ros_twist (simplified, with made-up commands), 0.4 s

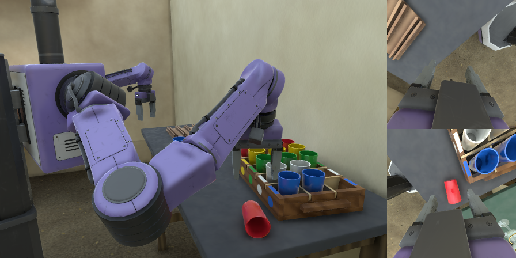R 340 -460 133, 12 12 -99, 72 -69 0, 75. L 512 333 129, 0 0 -100, -96 -26 0, 74. Base. Camera -138 -830 384, 61 75 -24, 77 -63 -3

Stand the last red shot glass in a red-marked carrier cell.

right_twist: {linear: {x: -0.004, y: -0.002, z: -0.001}, angular: {x: 0.00, y: -0.01, z: 0.01}}
right_gripper: {position: 0.075}
left_twist: {linear: {x: 0.000, y: 0.000, z: 0.000}, angular: {x: 0.00, y: 0.00, z: 0.00}}
left_gripper: {position: 0.074}
cmd_vel: {linear: {x: 0.000, y: 0.000}, angular: {z: 0.000}}
